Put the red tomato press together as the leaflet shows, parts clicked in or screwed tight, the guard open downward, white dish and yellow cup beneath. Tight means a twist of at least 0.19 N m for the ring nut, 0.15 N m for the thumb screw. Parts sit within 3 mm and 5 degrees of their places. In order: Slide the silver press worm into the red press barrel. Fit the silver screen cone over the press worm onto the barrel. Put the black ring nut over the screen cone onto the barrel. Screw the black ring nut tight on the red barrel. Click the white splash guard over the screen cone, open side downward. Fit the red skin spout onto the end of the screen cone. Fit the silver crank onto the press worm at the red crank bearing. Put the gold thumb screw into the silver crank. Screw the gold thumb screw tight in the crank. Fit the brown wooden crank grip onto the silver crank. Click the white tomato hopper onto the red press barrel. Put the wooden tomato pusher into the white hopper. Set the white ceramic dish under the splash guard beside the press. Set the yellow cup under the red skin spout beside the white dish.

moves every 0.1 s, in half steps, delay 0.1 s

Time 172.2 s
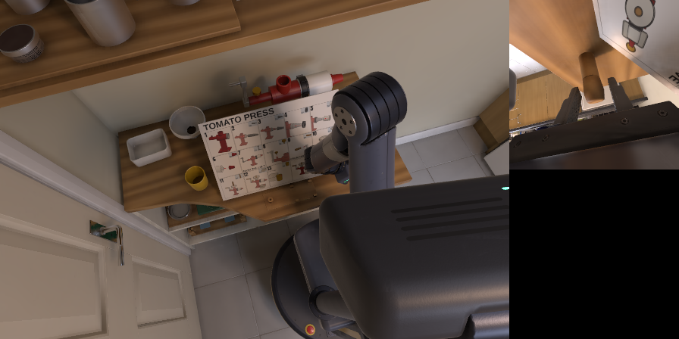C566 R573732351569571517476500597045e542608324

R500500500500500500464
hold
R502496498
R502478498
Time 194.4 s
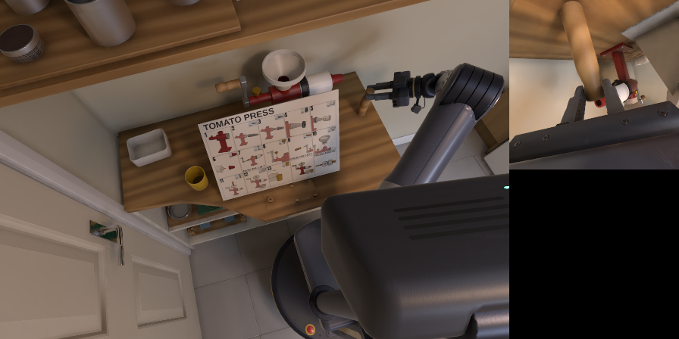C566 R586715414413543524473500404029e603632348

R500488498
R500468498502500500500
R498464498
R498480498
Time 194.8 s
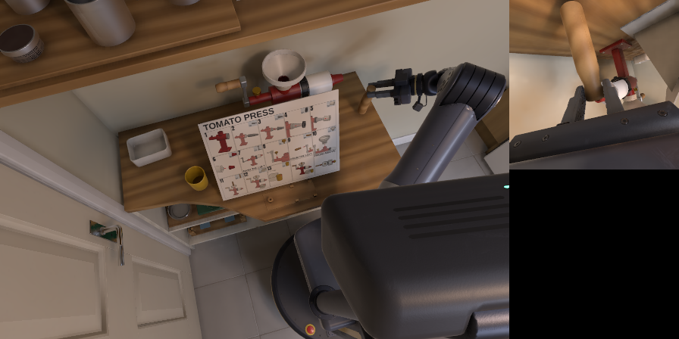C566 R586711414413543525473501404028e602630347

hold
hold
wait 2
R480448496499494506500
R461396492499490512500
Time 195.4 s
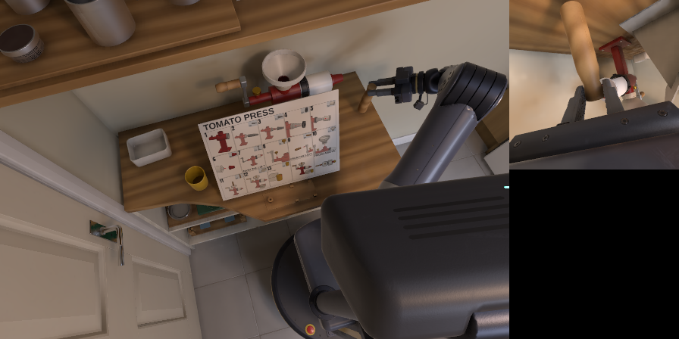C566 R586710414413543525473500404028e602629346

R453378490501490512500
R451380490501490514500
R451382492501490514500
R448382493503490516500
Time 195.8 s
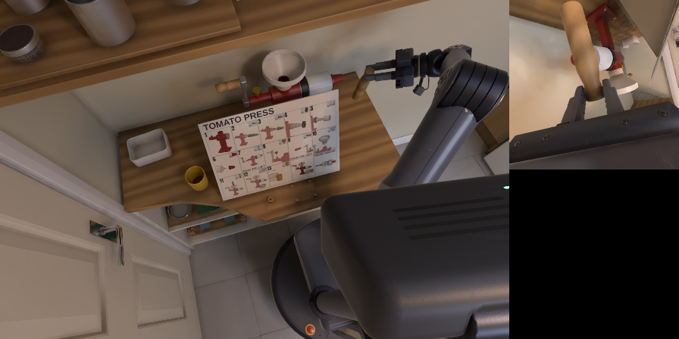C566 R578689413409536519479498402028e594620340

R444384493505490516500
R440388493504490518500
R434390494506490521500
R426396495506488523500
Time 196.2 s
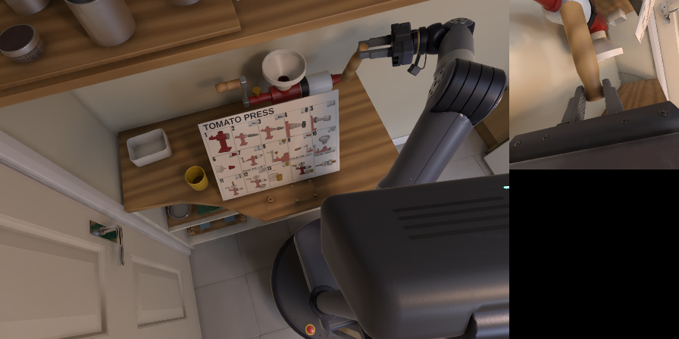C566 R564660411403523511488498401028e587613334

R414414494504486522500
R404436495502486520500
R402470497499490508500
R404498499499496494500
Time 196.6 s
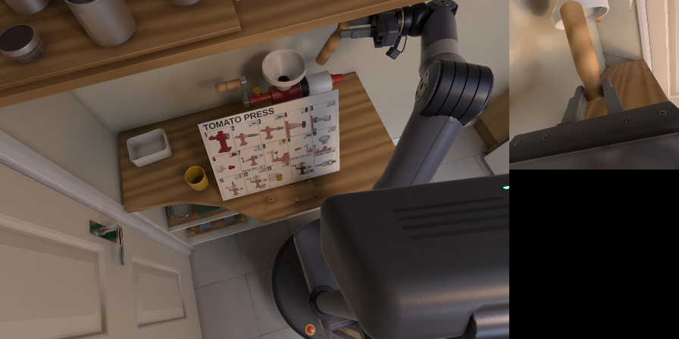C566 R548643410400509503497500400028e579611333

R414516498499500484500
R424526499500502478500
R434534500501502472500
R440542499501500470500
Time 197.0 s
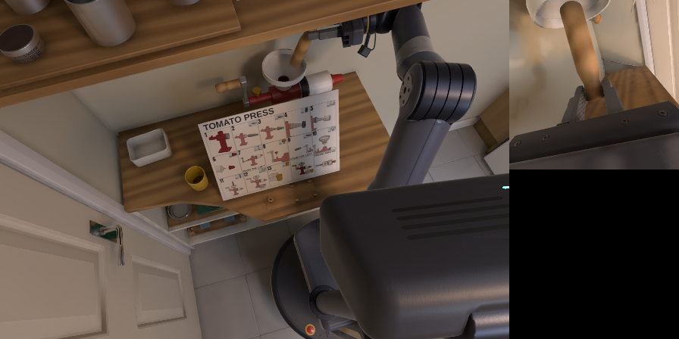C566 R527643410401515500500499400028e571608330

R444544499501500468500
R448538499501500470500
R470522499500500482500
hold
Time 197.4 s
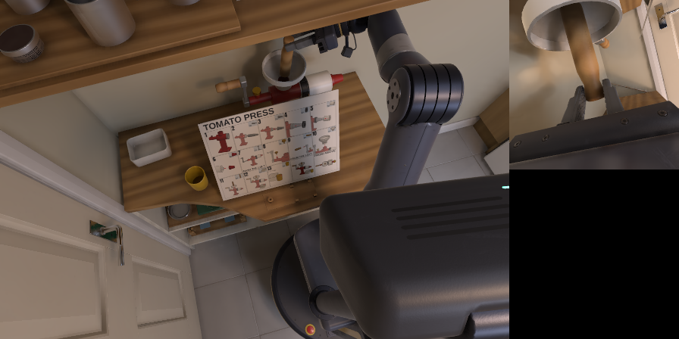C566 R514652411407537500500500400028e565607329

hold
hold
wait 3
R502498496
hold
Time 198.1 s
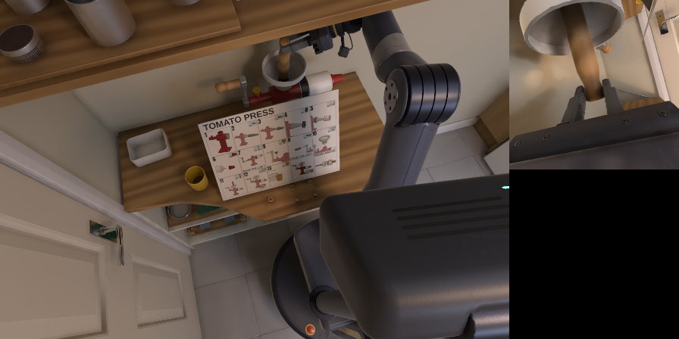C566 R511654411409542500500500400028e564607329

R502498498
hold
hold
R500508500
R500520500500500498500
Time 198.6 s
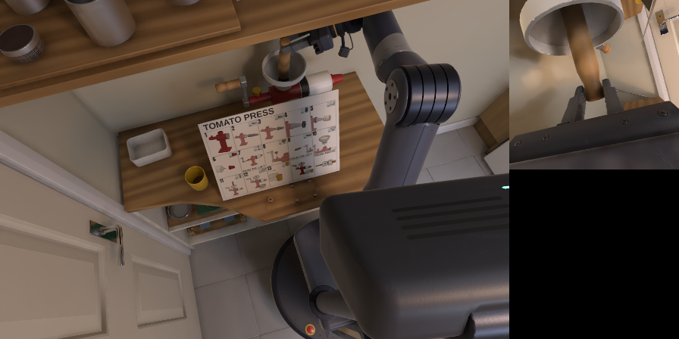C566 R511654411409542500500499400028e564607329

R500532500
R500540500
R500548500504500500500
R502548500
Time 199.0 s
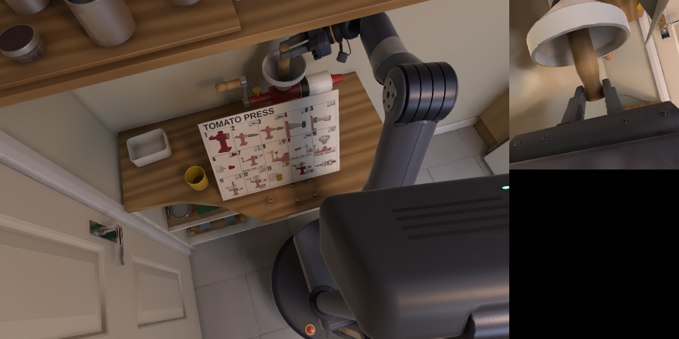C566 R511659411409542500500500400028e564608331

R502536500504502500500
R502522500
R502510500502500500500
hold
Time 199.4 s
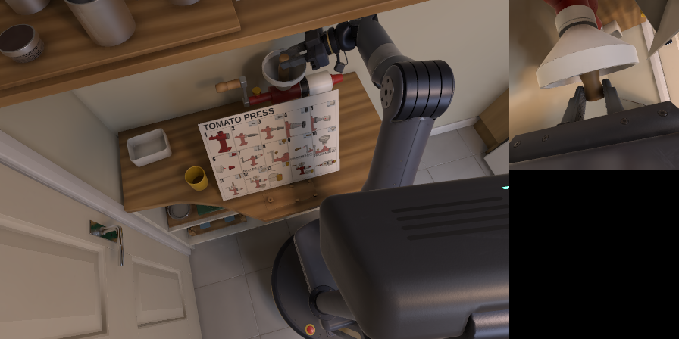C566 R511669411409542501499501400028e564610333

hold
hold
R500500500502500500518
hold
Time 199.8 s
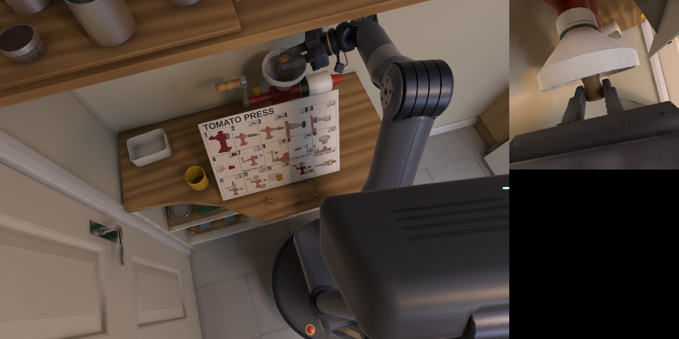C566 R511669411409542501500501400029e564610333

hold
hold
R510488497
R524474496
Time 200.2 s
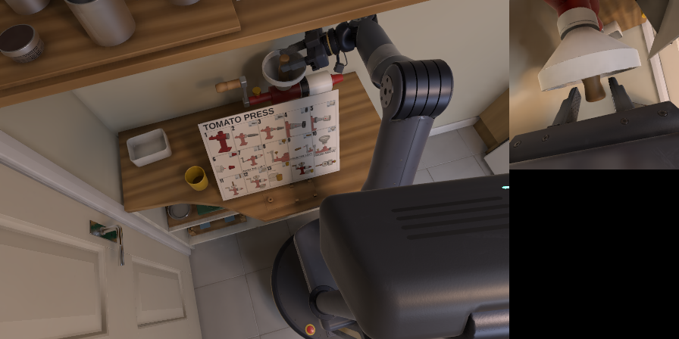C566 R511669411409542501500502400046e564610334

R534462497
R536458497
R528468499
R514486497
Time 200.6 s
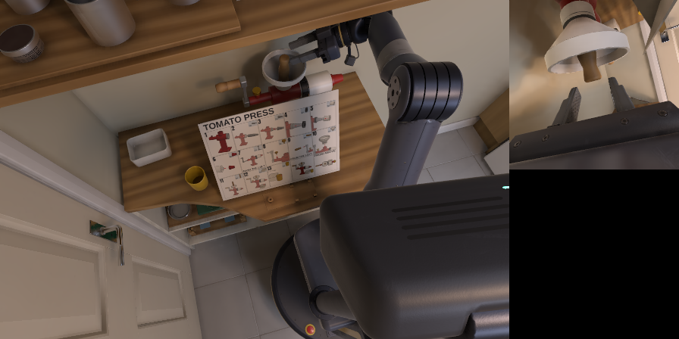C566 R518662411409542501499502400046e567608331

R504496498
hold
hold
R467486485525502494482
R434474470547502488500
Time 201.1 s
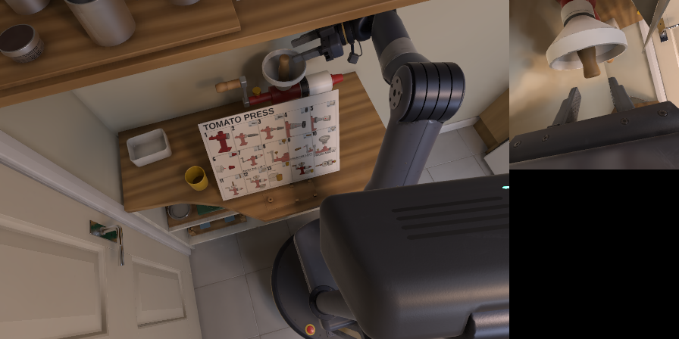C566 R519661411409542501500502400046e567608331

R414490454552498481500
R408518451547494472500
R408534451543488464500
R414536456540484461500
